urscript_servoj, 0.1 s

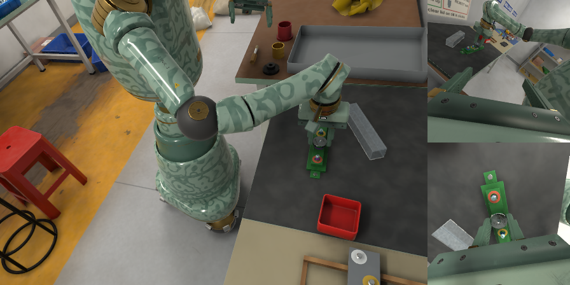R joints 54 46 -53 85 98 -111 166, 509 -334 44, 0 0 -100, -98 19 0, 35. L joints 53 62 -75 132 121 -24 147, 334 48 200, 7 -96 -28, -94 -15 31, 110. Torso joints 347. Base. Camera 398 -884 682, -20 64 -74, 98 10 -18
servoj([0.9449, 0.8062, -0.9258, 1.4777, 1.7064, -1.9296, 2.8959]) # right
rq_move(175) # right
servoj([0.9310, 1.0805, -1.3063, 2.2986, 2.1125, -0.4246, 2.5655]) # left
rq_move(0) # left
set_torso([0.347])
set_base([0.000, 0.000, 0.0000])

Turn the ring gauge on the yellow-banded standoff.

servoj([0.9445, 0.8048, -0.9251, 1.4755, 1.7046, -1.9286, 2.8884]) # right
rq_move(198) # right
set_base([0.000, 0.000, 0.0001])
